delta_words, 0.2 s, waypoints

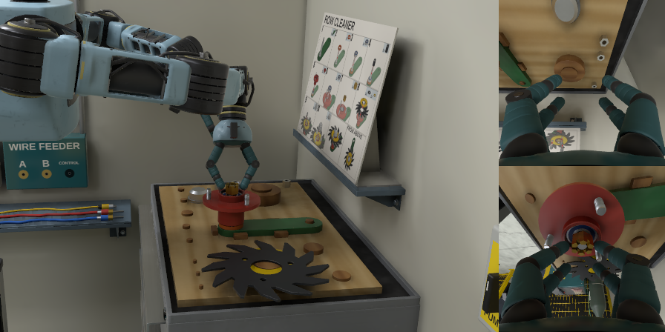R -21 427 1241, 4 93 -38, 100 0 8, 33, tips 18 -24 131, 19 25 131, -19 24 131, -19 -24 131. L -54 386 1489, 42 90 8, -19 0 98, 53, tips 18 35 131, 19 -35 131, -19 -34 131, -19 34 131. Base. Camera 563, 1 30 95, 100 -4 0

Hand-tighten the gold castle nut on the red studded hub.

R right 8 away 2 tipnear 1 ccw 33 close 1t500500500i500500500m500500500r500500500 L near 1 close 1t500500500i500500500m500500500r500500500
